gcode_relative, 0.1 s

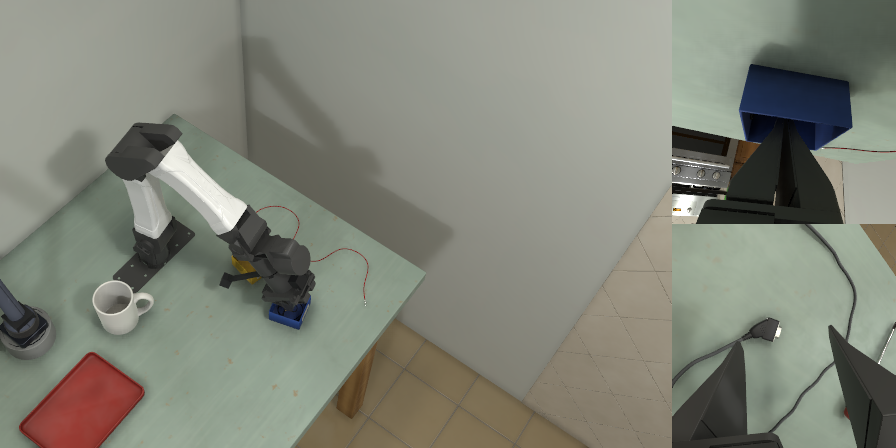R 315 -292 111, 55 4 -84, 70 -58 43, 75. L 381 369 26, 50 14 -85, -26 96 1, 2. Camera 849 -253 1487, -29 48 -83, 81 59 6

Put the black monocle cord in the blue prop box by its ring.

T2 G91 G1 X0.0 Y0.0 Z0.0 A0.0 B0.0 C0.0 S21.8
